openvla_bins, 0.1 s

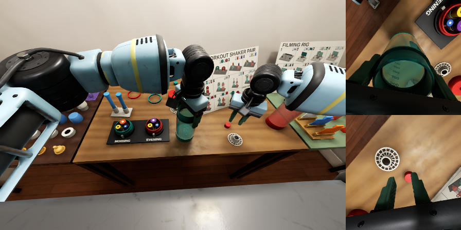R 277 24 507, 0 63 77, -89 -35 28, 29. L 56 6 445, 0 63 78, -54 -65 53, 83. Base. Camera 518, 0 -63 -77

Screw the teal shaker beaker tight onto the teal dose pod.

128 128 128 128 128 128 66 115 121 122 129 108 105 169 128 128 128
